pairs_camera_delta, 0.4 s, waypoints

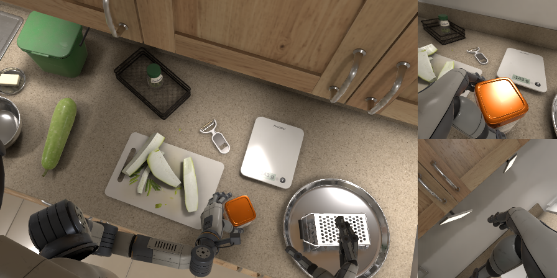R 215 196 816, -46 -78 43, 87 -48 8, 96, tips 15 -12 123, 21 106 124, 4 106 125, -13 107 122, -28 104 102. L 74 219 1199, 59 7 80, 33 89 -33, 93, tips 15 6 124, 21 -102 125, 4 -103 125, -13 -104 122, -28 -103 103. Camera 1281, 4 -35 -93

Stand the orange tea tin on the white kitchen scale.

L: rotation rx=+0.0 ry=+0.0 rz=+0.1 grip=-16 thumb thumb_x=+0 thumb_y=-7 thumb_z=+1 index index_x=+0 index_y=+9 index_z=+0 middle middle_x=+0 middle_y=+9 middle_z=+0 ring ring_x=+0 ring_y=+8 ring_z=+0 little little_x=+0 little_y=+5 little_z=+2
